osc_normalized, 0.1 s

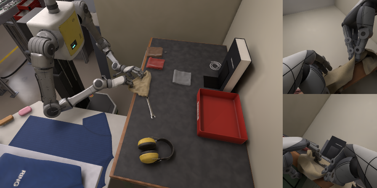R 528 -116 932, 61 33 -72, 69 20 69, 0, tips 18 47 135, 29 52 135, 5 52 136, -11 51 131. L 572 -35 909, 80 -40 -45, -44 12 -89, 68, tips 12 -9 134, 25 -93 135, 6 -94 135, -11 -94 131. Base. Camera 761 -887 1820, -12 61 -78, 98 19 -1

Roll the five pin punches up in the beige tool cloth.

[0.000, 0.000, 0.000, 0.000, 0.000, 0.000, 1.00, 0.000, 0.000, 0.000, 0.000, 0.000, 0.000, 0.000, 0.000, 0.000, 0.000, 0.000, 0.000, -0.003, 0.001, 0.009, 0.003, 0.015, 0.000, -0.21, 0.000, 0.030, 0.000, 0.000, -0.009, 0.000, 0.000, 0.010, 0.000, 0.000, -0.010, 0.000, 0.000, 0.000, 0.000]
